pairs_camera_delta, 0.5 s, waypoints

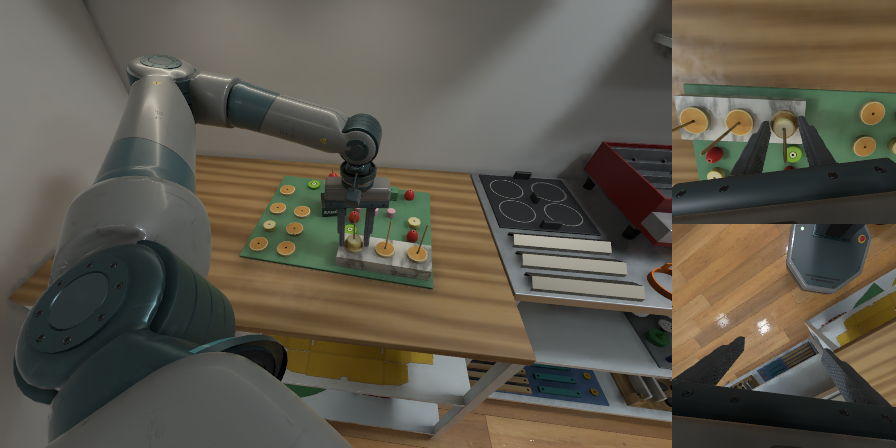R 464 230 250, 0 72 70, -68 -51 53, 128. L 43 37 692, 0 72 70, -100 -1 1, 46. Base. Head 47 44. Camera 579, 0 -72 -70

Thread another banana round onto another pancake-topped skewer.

R: position x=+0 y=+0 z=+0 | L: position x=-8 y=-71 z=-64 | base forward=+0 left=+0 turn_left=+0.0 | head pan=-0.1 tilt=+0.0
